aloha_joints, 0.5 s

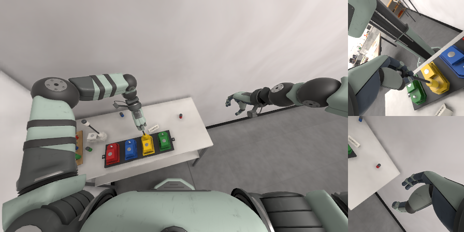R joints 169 48 6 126 24 -7 -53, 450 -272 1131, 0 1 -100, 91 42 0, 43, tips 13 11 104, 20 67 106, 6 67 105, -8 34 55. L joints 107 24 50 80 68 -57 165, 428 178 992, 0 -2 -100, 91 42 -1, 0, tips 12 -36 103, 20 -46 105, 4 -42 103, -8 -36 47. Torso joints 834. Base. Head 0 56. Camera 125 -1 1555, 56 0 -83, 0 -100 0
[1.864, 0.416, 0.880, 1.401, 1.195, -0.997, 2.884, 0.00, 0.012, -0.036, 0.103, 0.020, -0.046, 0.105, 0.004, -0.042, 0.103, -0.008, -0.036, 0.047, 2.947, 0.838, 0.098, 2.207, 0.411, -0.124, -0.931, 0.54, 0.013, 0.011, 0.104, 0.020, 0.067, 0.106, 0.006, 0.067, 0.105, -0.008, 0.034, 0.055, 0.834, 0.000, 0.000, 0.000, -0.002, 0.978]

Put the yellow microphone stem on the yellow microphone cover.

[1.852, 0.426, 0.870, 1.390, 1.187, -1.023, 2.857, 0.01, 0.014, -0.041, 0.101, 0.019, -0.040, 0.103, 0.005, -0.041, 0.103, -0.008, -0.036, 0.047, 2.946, 0.839, 0.098, 2.206, 0.411, -0.124, -0.932, 0.54, 0.013, 0.011, 0.104, 0.020, 0.067, 0.106, 0.006, 0.067, 0.105, -0.008, 0.034, 0.056, 0.834, 0.000, 0.000, 0.000, -0.002, 0.977]
